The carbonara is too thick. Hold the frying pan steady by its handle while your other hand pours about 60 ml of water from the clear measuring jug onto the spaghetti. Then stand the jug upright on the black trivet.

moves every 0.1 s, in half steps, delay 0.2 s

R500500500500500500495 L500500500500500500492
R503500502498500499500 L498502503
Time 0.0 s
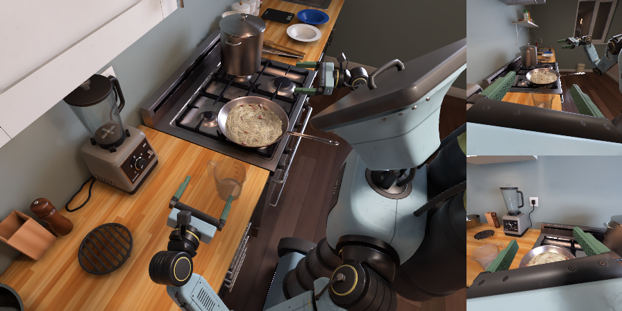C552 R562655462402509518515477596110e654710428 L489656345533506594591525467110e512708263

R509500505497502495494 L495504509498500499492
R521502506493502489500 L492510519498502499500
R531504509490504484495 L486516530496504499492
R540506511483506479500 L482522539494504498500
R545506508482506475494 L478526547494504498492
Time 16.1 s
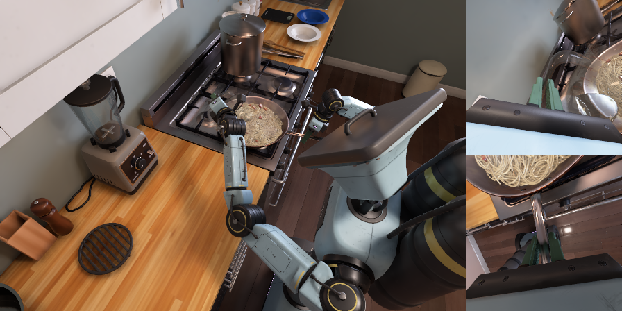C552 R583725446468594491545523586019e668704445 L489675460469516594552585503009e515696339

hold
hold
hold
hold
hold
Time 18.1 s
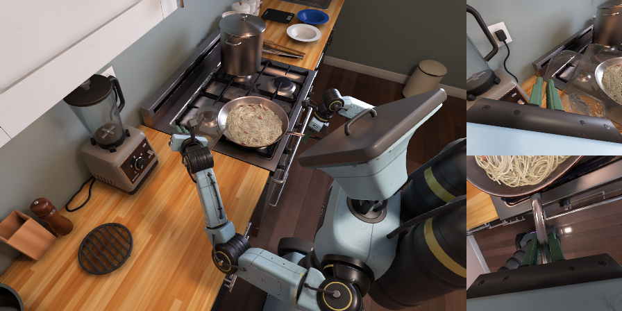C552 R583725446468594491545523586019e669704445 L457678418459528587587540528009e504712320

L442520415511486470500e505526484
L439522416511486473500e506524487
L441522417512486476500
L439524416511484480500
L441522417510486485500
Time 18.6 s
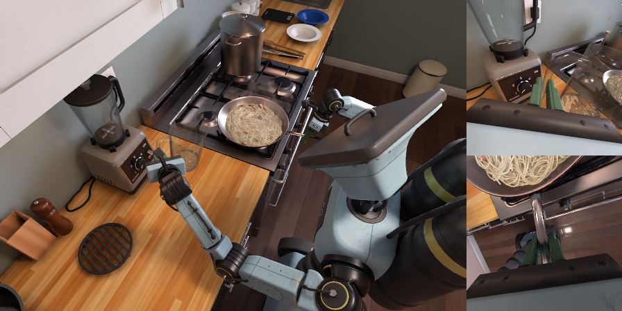C552 R583725446468594491545523586019e669704445 L440684394457531585590511542009e506720315

L439524416508486486500
L438526417506486489500
L438526417502486494500
L437528416502486497500e488504454
L438528417501486498500
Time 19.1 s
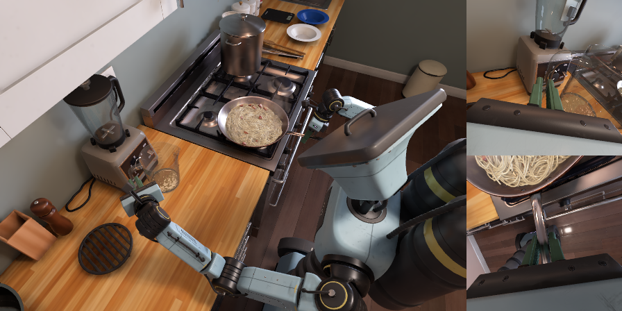C552 R583725446468594491545523586019e669704445 L423691371449531580584497554009e503723306

L438530417500486500500
L440532419501486498500
L440534419501486498500
L441536417500484500500
L443538421500484500500
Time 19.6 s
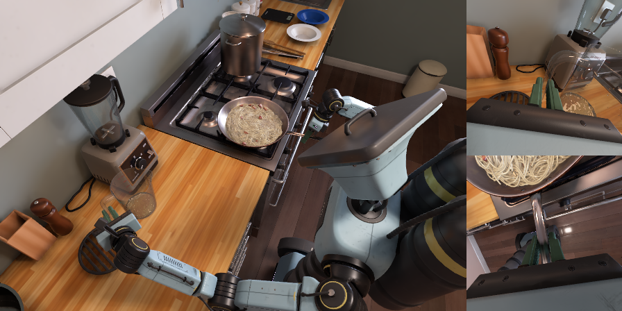C552 R583725446468594491545523586019e669704445 L405700348439531573576497565009e500724295

L443542421501482498500
L447542425503482500500
L454542433500482500500
L463536447501484498500
L473530460501488498500
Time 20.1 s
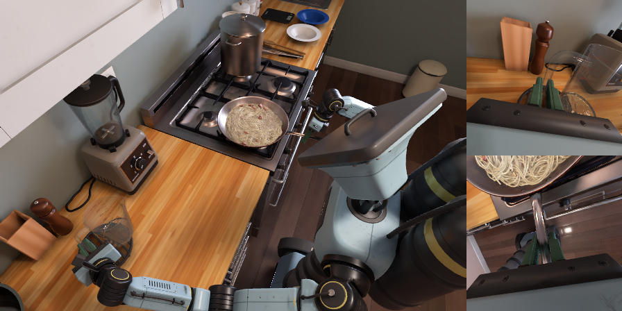C552 R583725446468594491545523586019e669704445 L389712327428531563565497576009e498722287

L483522473500492500500
L491512485500494500500
L497506495
hold
L502498501503500500500
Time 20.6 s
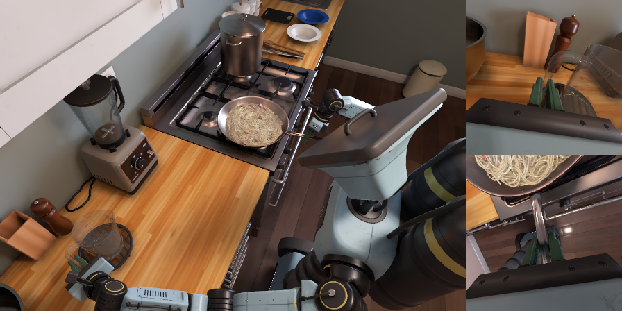C552 R583725446468594491545523586019e669704445 L383718319423531556558497582009e497721284

hold
hold
hold
hold
hold
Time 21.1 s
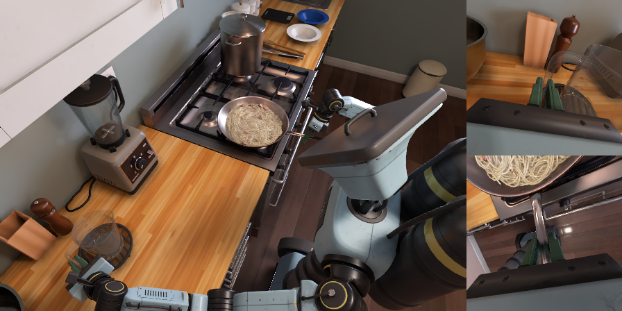C552 R583725446468594491545523586019e669704445 L383718319423531556558497582009e497722284

hold
hold
hold
hold
hold
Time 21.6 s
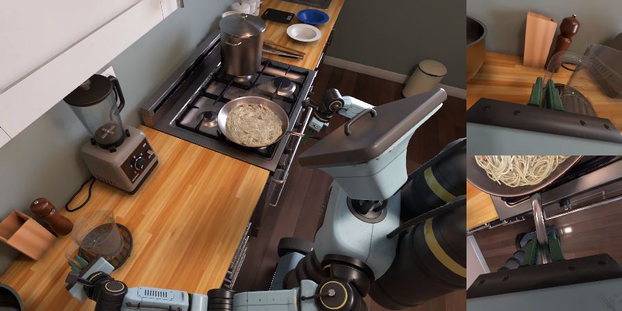C552 R583725446468594491545523586019e669704445 L383718319423531556558497582009e497722284

hold
hold
hold
hold
hold
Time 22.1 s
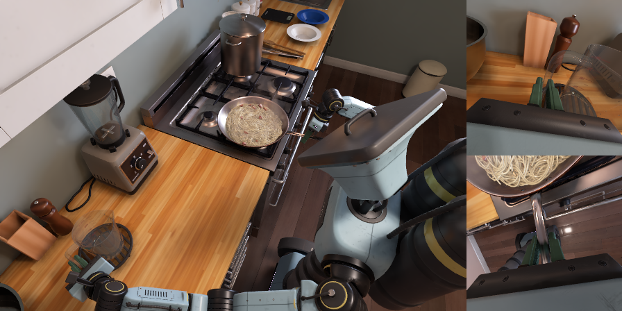C552 R583725446468594491545523586019e669704445 L383718319423531556558497582009e497722284

L500500500
L496502502
L492504504
L492506504
L492504504
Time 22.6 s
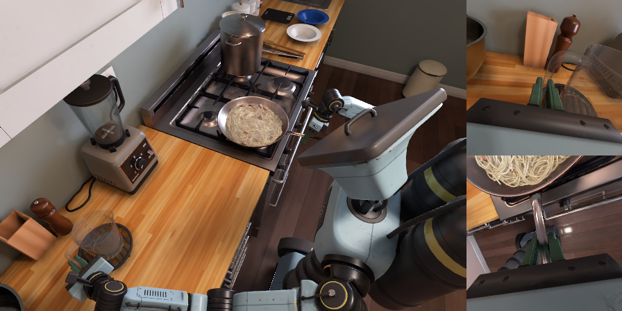C552 R583725446468594491545523586019e669704445 L382719319423531556558497582009e497721285

L493504505
L495506503
L496508502
L497508500
L500510500
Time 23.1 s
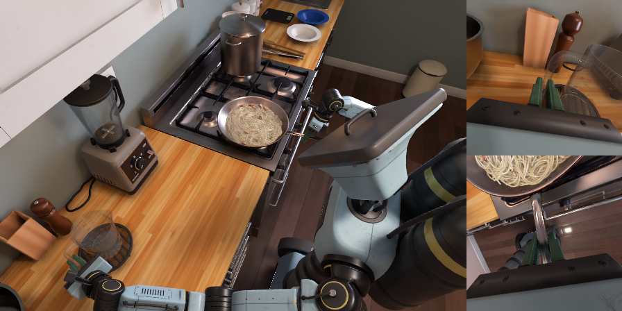C552 R583725446468594491545523586019e669704445 L380721320423531556558497582009e496719285

L501510498
R500500500500500500500 L500498500501500498500
hold
hold
hold
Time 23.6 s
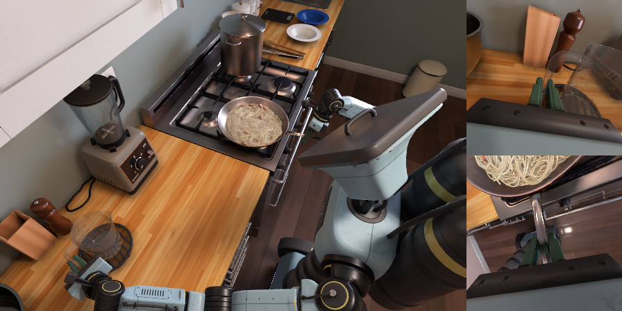C552 R583725446468594491546524586019e669704445 L380722320423531556558496582009e496719285

hold
hold
hold
hold
hold
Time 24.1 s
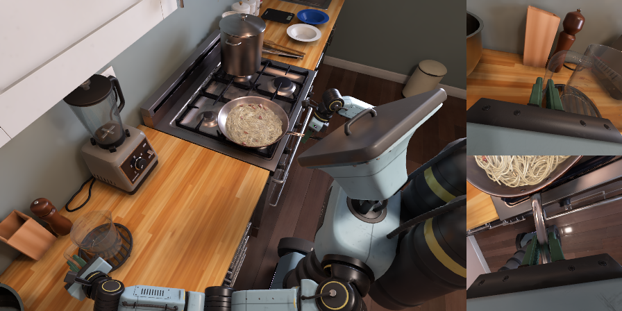C552 R583725446468594491546524586019e669704445 L380722320423531556558496582009e496719286

hold
hold
hold
hold
hold
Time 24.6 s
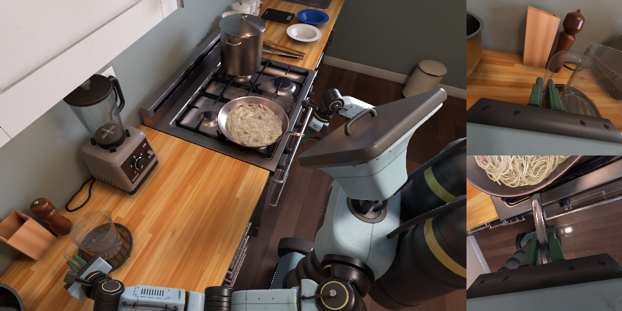C552 R583725446468594491546524586019e669704445 L380722320423531556558496582009e496719285

hold
hold
hold
hold
hold
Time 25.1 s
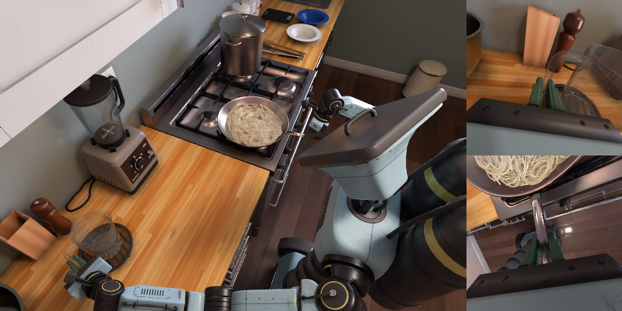C552 R583725446468594491546524586019e669704445 L380722320423531556558496582009e496719285

hold
hold
hold
hold
hold
